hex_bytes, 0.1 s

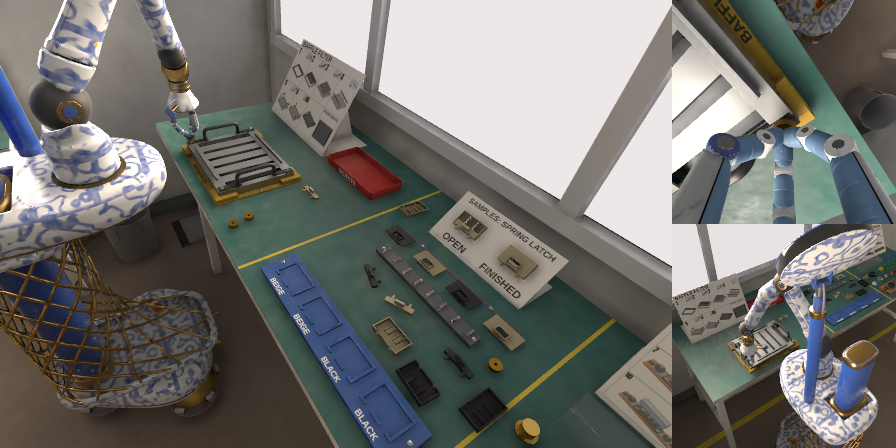R -446 614 1127, 1 100 1, -81 0 59, 0, tips 0 -7 144, 6 3 144, -5 3 143. Base. Camera 677, 4 66 75, 100 -6 0

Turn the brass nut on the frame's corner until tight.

7FB7FF8067FC7FAABEF9A80079584188684D86077484D860800800800
